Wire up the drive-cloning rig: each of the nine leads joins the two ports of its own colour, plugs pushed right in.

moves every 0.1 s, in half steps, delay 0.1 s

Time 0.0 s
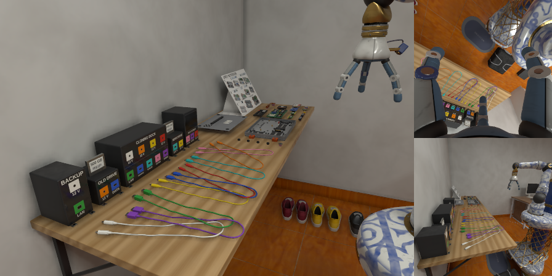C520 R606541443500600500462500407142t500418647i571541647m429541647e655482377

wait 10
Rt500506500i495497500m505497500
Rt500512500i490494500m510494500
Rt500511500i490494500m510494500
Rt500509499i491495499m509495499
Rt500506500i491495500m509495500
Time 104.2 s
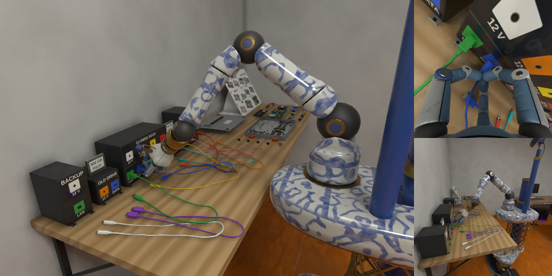C520 R438614483438570534521473594003t500489632i507504631m492506632e529508472

R487504511518484502500t500503499i498499499m504496497
R484506511512488500500i498498499m505496497
R484504511506492501500t500504499i498499499
R484504511t500504499i498499499m506496497
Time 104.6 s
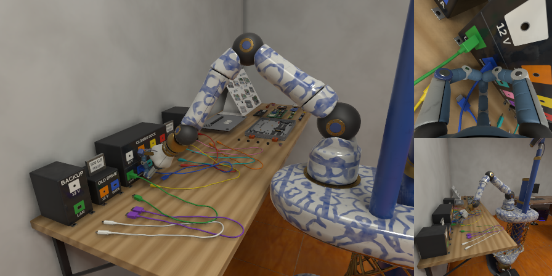C520 R437614483433566534511463592003t500489632i506503630m491506632e529510473

R484506511
Rm507496497
R484506511
hold
hold
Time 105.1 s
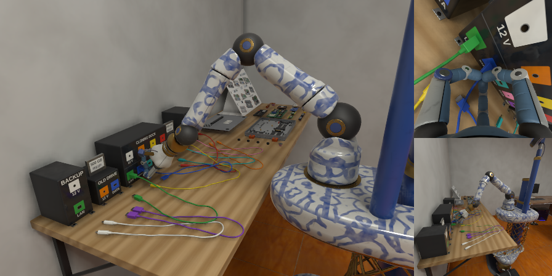C520 R437614483433566534510463592003t500489632i506503630m490506632e529510474

R490506508t500503499i499500499m506496497
R498506503t500499500i503502501m501499499
R501506503t500495501i508505502m496502500
R501504503t500493501i510505503m494503501
R503498502499500497500t500493501
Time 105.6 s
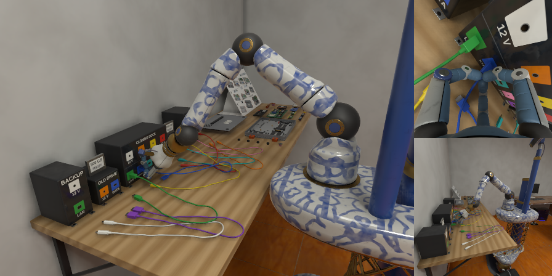C520 R437614483433565534511462592006t500488632i508505631m490506632e529510474

R505492499497500493500i504502501
R512486496495500490500t500499500
R516478493493500489500t500501500
R520476491493500489500
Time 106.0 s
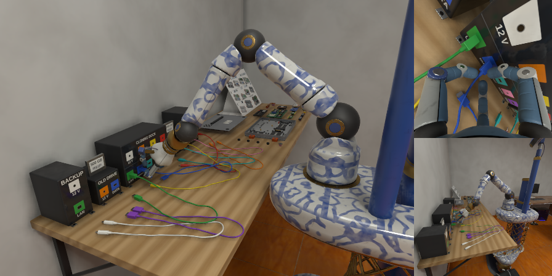C520 R439612482436569533509464593019t500481633i515508633m485509633e530506471

R523478489495500492500e519466469
R530482485499500495500e523468477
R535480481498500496500t500501500i499500500m501500500
R527470467498498496500
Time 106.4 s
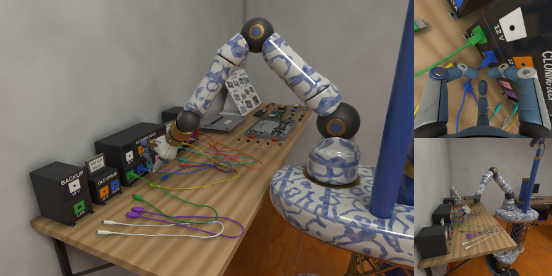C520 R444606479440574531507466594019t500482633i515509633m485509633e535499467

R516460454497496493500
R506462436497492489500
R498466419497490486500
R494480407495488485500
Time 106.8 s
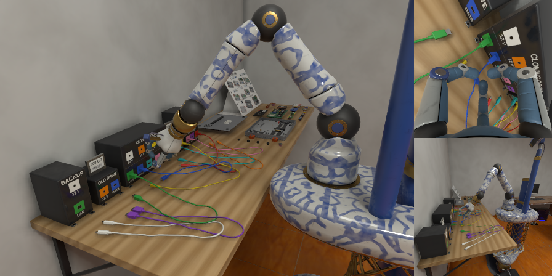C520 R449598468442577528502468595017t500483633i515509633m486509633e541492458

R494498398493488484500
R494506398495488485500
R495510401494486487500
R496530406494486487500
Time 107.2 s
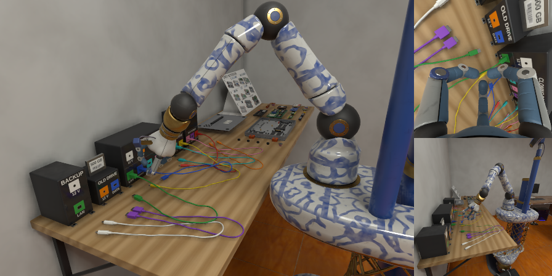C520 R448596446449584520490471595017t500483633i514509633m486509633e540492454

R496552418494488487500
R495560436495490490500
R497558456495492492500
R498544476498494496500
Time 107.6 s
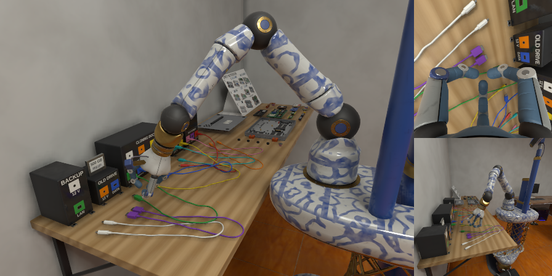C520 R448605427456589513479476595017t500483633i514509633m486509633e532498452

R498528487498496499500
R499512495
hold
hold
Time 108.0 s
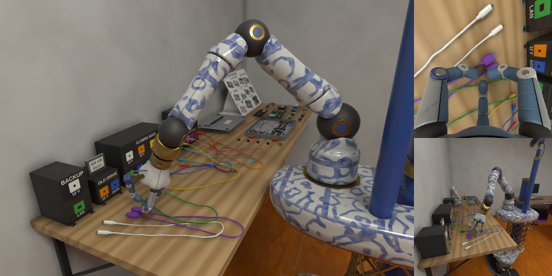C520 R448612423457590510475477594017t500483633i514509633m486509633e528502450

R500502504
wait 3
R492512505498502499500
R484524507498506499500
R480534506500508500500
